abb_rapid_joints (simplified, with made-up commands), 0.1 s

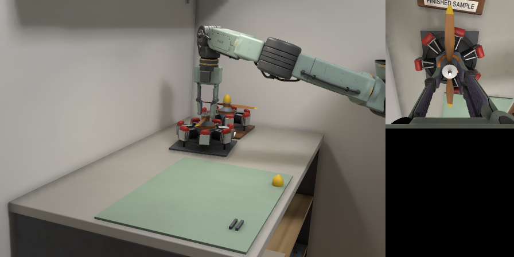R joints -37 107 88 81 74 94 38, 800 -47 128, -1 0 -100, -99 -12 1, 32. Torso joints 618. Base. Camera 262 1408 442, 36 -90 -24, -92 -38 5
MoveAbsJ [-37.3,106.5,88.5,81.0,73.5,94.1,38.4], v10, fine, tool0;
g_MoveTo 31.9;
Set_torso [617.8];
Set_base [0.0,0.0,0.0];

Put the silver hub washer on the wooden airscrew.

MoveAbsJ [-37.7,106.5,88.4,81.2,73.5,94.0,38.7], v20, fine, tool0;
g_MoveTo 21.1;
Set_base [0.0,0.1,0.0];
